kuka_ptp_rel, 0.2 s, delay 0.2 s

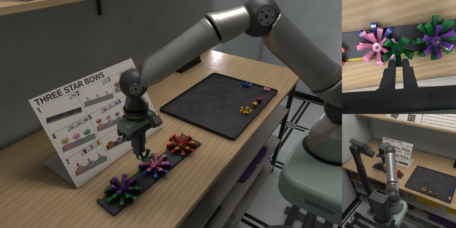R joints -27 45 20 79 -16 59 56, 511 390 913, 0 0 -100, 10 99 0, 11. Torso joints 494. Camera 50 863 1455, 49 -68 -53, -81 -59 0

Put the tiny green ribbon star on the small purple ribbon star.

PTP_REL {A1 -3.10, A2 4.97, A3 -0.63, A4 -8.43, A5 -0.10, A6 3.56, A7 1.05}
GRIP(6.5)
